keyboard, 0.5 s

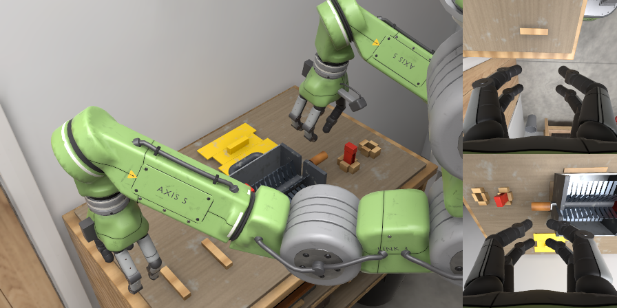R 133 636 779, -11 98 14, -76 0 -65, 21, tips 19 -19 147, 18 19 147, -18 17 147, -18 -17 147. L -194 642 462, 0 100 1, 64 1 -77, 58, tips 18 37 147, 18 -37 146, -18 -37 147, -18 37 147. Base. Camera 812, -4 67 74, 100 5 0

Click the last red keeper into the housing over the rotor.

R> d70 f47 w50 z22 thumb 0 -2 0 index 0 2 0 middle 0 1 0 ring 0 -2 0 L> x1
